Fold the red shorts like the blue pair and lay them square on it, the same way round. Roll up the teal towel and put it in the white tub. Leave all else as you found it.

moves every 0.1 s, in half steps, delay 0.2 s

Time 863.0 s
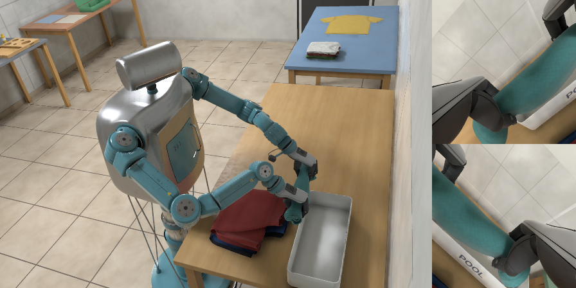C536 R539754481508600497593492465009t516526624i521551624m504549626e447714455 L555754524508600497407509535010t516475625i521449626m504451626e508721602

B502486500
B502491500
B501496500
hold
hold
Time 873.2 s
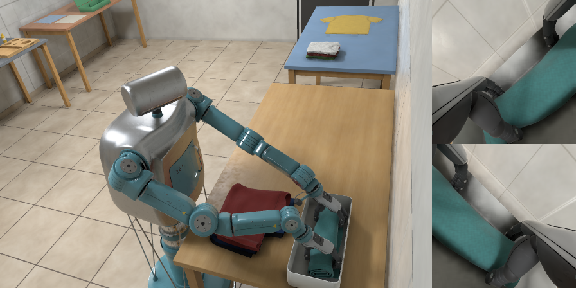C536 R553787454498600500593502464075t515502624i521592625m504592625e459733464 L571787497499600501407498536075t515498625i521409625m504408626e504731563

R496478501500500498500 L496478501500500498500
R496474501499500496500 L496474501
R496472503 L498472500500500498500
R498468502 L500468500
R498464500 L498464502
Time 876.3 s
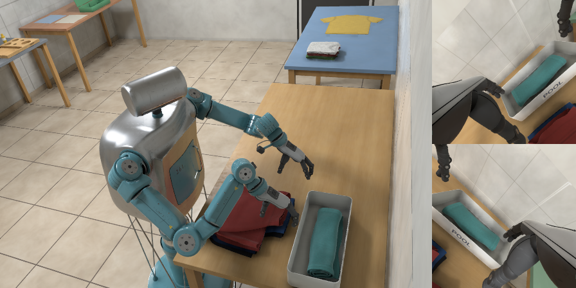C536 R519741465497600501592503462093t515493624i521601625m504601625e447737447 L542741519497600502407497537094t515507624i521399626m504399626e513731589

R432482527503500504500e479442433 L441482544e514466544
R431484525503502504500e482436436 L443484541e512466541
R443488519501502504500e486446456 L453488533501500504500e511470535
R460492514501502504500e491462471 L466492525e507474525
R481494508e497478486 L482494514e505482513
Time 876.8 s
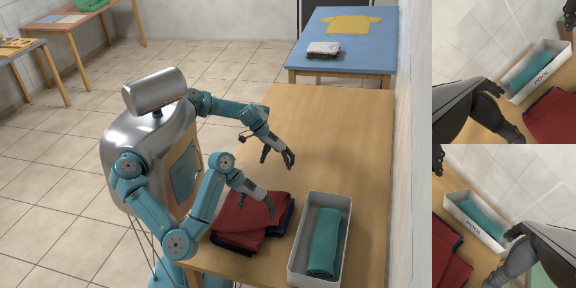C536 R500736473495600502592505461093t515493624i521601625m504601625e442727434 L525736531495600503408495539094t515507624i521399626m504399626e517724601

R494498503
hold
hold
hold
hold
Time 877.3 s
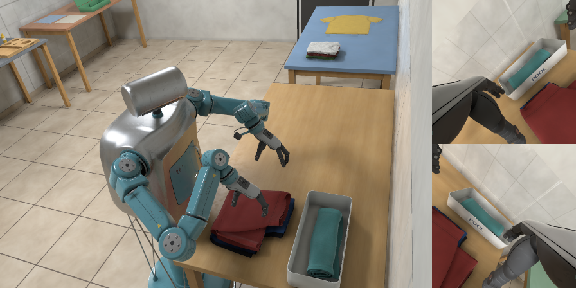C536 R496735474494600502592507460093t515493624i521601625m504601625e441722431 L522735534494600503408493538094t515507624i521399626m504399626e518720604

hold
hold
hold
hold
hold
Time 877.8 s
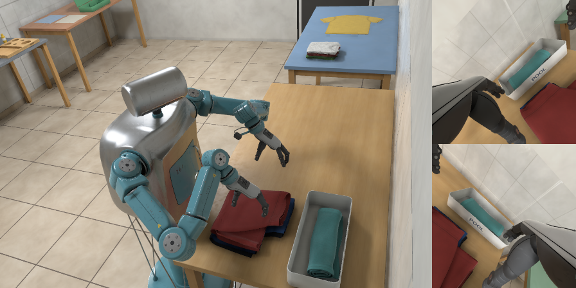C536 R496735474494600502592507460093t515493624i521601625m504601625e441722431 L522735534494600503408493538094t515507624i521399626m504399626e518720604

hold
hold
hold
hold
hold
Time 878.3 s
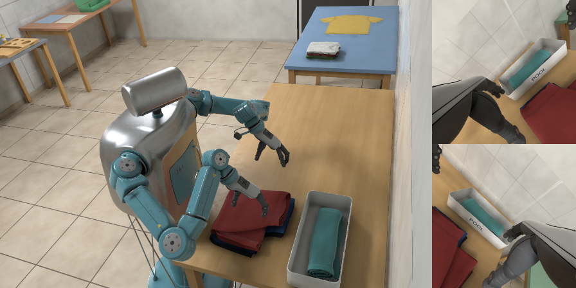C536 R496735474494600502592507460093t515493624i521601625m504601625e441722431 L522735534494600503408493538094t515507624i521399626m504399626e518720604

done
